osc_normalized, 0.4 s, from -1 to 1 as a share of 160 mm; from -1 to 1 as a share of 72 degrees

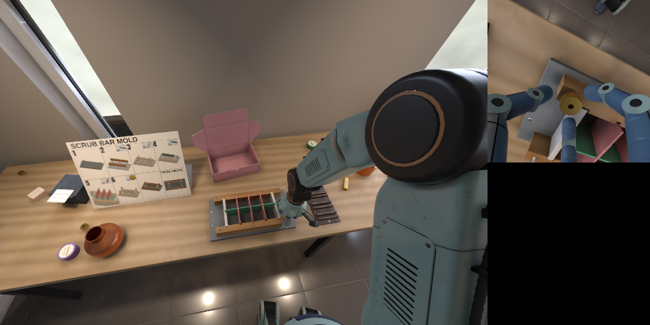R 359 94 74, 0 0 -100, -24 97 0, 43, tips 0 -29 146, 25 14 147, -25 15 146. Base. Head 8 50. Camera 49 221 746, 64 9 -77, 14 -99 0

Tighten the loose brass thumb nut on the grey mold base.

[0.000, 0.000, 0.000, 0.001, 0.001, 0.654, 0.44, 0.000, 0.016, 0.000, -0.012, -0.011, 0.002, 0.012, -0.009, 0.000, 0.000, 0.000, 0.000, 0.000, 0.000]
